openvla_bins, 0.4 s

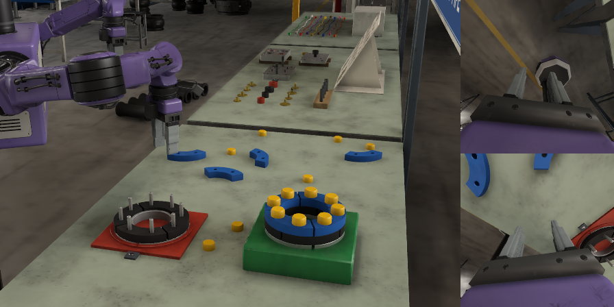R -160 -21 1425, 0 94 35, 58 28 -77, 56. L -381 -302 1923, 0 93 36, 51 31 -80, 44. Base. Camera 595, 0 -93 -36

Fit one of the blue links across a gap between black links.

146 113 196 127 174 145 151 128 128 128 128 128 128 118 128 128 128
